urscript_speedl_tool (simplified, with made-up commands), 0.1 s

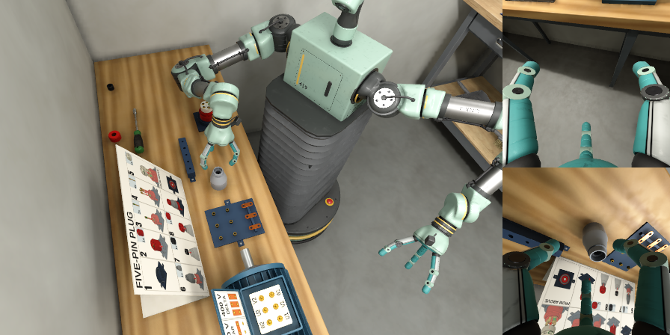R -68 877 604, -12 97 -22, 37 -16 -91, 90, tips 0 -53 147, 46 26 147, -45 26 147. L 518 924 260, -53 65 -55, -83 -24 50, 142, tips 0 82 147, 71 -41 147, -71 -41 147. Base. Camera 992, 5 84 55, 100 -6 0

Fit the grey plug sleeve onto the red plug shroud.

right: speedl(in_tool([-0.017, 0.058, 0.013, 0.33, 0.45, -0.22]), a=5)
right: rq_move(94)
right: set_thumb([0.000, 0.000, 0.000])
right: set_index([0.000, 0.000, 0.000])
right: set_middle([0.000, 0.000, 0.000])
left: speedl(in_tool([0.000, 0.000, 0.000, 0.00, 0.00, 0.00]), a=5)
left: rq_move(0)
left: set_thumb([0.000, 0.000, 0.000])
left: set_index([0.000, 0.000, 0.000])
left: set_middle([0.000, 0.000, 0.000])
set_base([0.000, 0.000, 0.00])
